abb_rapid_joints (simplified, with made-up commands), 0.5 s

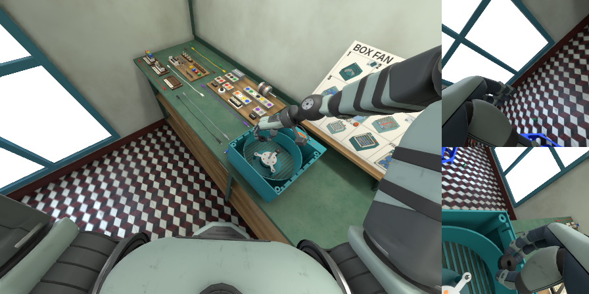R joints 144 7 -8 112 -39 -20 -64, 470 -136 174, 0 -1 -100, 34 94 0, 18, tips 13 24 104, 20 55 105, 5 54 105, -8 36 47. L joints 154 33 -104 127 -59 8 -35, 142 592 166, 0 -1 -100, -63 -78 1, 81, tips 13 10 103, 18 -89 104, 3 -89 105, -11 -90 102. Torso joints 719. Base. Head 2 57. Camera 128 13 638, 54 1 -84, 4 -100 1
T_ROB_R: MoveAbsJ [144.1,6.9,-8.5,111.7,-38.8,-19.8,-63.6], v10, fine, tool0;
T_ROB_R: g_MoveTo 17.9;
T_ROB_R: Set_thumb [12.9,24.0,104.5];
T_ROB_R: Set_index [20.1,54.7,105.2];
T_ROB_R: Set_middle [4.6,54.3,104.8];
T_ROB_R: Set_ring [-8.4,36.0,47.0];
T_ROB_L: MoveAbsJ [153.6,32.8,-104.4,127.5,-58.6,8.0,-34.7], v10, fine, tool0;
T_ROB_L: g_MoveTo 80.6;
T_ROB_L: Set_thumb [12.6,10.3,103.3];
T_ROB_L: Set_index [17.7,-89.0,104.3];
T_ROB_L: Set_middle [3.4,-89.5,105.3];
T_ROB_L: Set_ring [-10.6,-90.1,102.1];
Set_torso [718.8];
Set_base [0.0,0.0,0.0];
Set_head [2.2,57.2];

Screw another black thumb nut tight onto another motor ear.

T_ROB_R: MoveAbsJ [143.6,6.6,-8.0,111.0,-38.6,-19.8,-63.0], v20, fine, tool0;
T_ROB_R: g_MoveTo 3.5;
T_ROB_R: Set_thumb [14.3,36.7,100.2];
T_ROB_R: Set_index [18.9,48.2,103.4];
T_ROB_R: Set_middle [5.3,48.5,103.1];
T_ROB_R: Set_ring [-8.3,35.5,47.4];
T_ROB_L: MoveAbsJ [153.1,32.9,-103.4,126.8,-58.1,8.2,-33.8], v20, fine, tool0;
Set_base [-1.7,-1.0,0.0];
Set_head [2.0,57.2];
